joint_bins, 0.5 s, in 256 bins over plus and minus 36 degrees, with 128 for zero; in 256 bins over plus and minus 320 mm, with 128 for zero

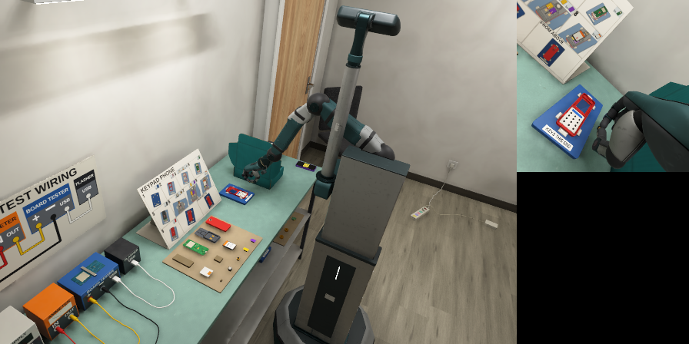R joints -89 58 99 -14 -1, 54 591 81, 1 0 -100, 0 100 0, 0, tips 18 38 106, 19 54 108, 6 45 64. Torso joints 790. Base. Camera -1309 -107 1150, 75 36 -55, 48 -87 9

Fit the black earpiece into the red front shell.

117 177 31 175 134 0 128 128 128 128 128 128 128 128 128 128 128 128 128
